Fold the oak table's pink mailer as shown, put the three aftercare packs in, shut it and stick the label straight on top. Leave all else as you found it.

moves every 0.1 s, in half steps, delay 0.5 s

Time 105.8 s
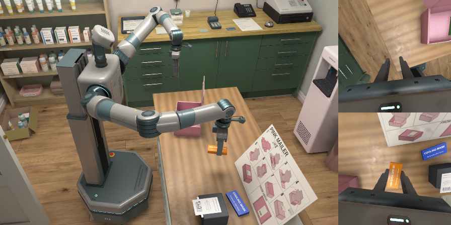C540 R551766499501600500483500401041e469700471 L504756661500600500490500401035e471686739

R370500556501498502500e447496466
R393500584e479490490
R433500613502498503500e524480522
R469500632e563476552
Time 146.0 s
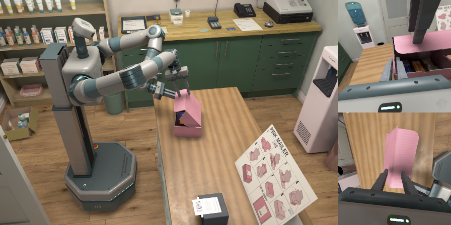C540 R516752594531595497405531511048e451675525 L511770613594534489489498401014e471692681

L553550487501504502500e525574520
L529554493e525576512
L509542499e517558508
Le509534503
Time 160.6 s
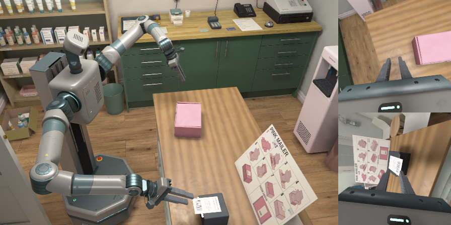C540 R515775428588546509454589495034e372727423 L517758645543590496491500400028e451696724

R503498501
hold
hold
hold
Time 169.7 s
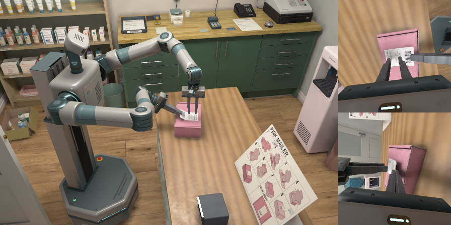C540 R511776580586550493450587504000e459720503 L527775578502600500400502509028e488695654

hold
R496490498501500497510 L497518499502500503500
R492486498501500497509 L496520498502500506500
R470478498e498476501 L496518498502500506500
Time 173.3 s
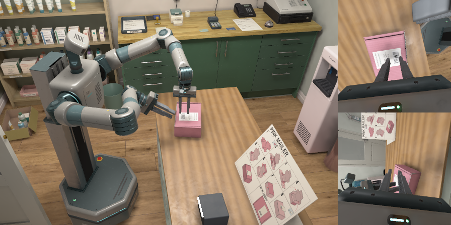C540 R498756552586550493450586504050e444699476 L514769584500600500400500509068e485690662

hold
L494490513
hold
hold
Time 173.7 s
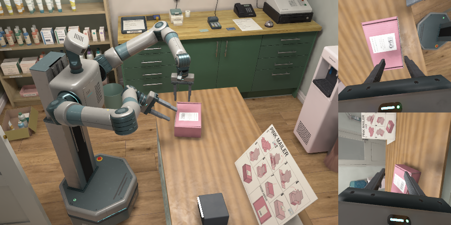C540 R498756553586550493450586504070e444700476 L511759599500600499400501509070e479685678

R497498499
hold
hold
L496498498
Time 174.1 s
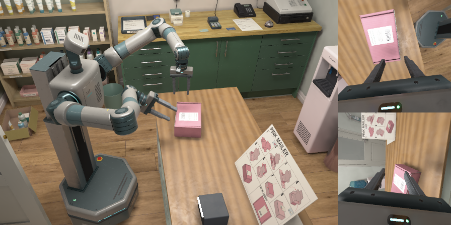C540 R498756553586550493450586504070e444700476 L511756604500600500400500509070e477684682

hold
hold
hold
hold
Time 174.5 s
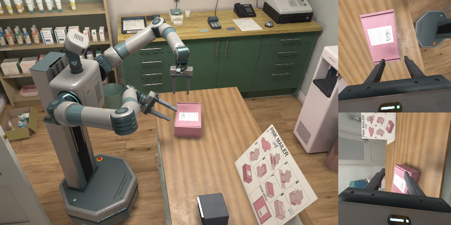C540 R498756553586550493450586504070e444700476 L511756604500600500400500509070e477684682

hold
hold
hold
hold
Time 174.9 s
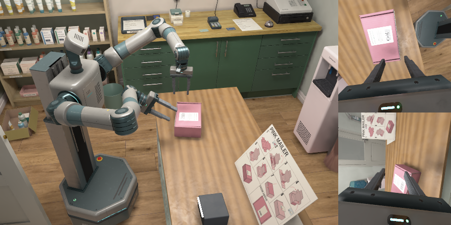C540 R498756553586550493450586504070e444700476 L510756604500600500400500509070e477684682

done
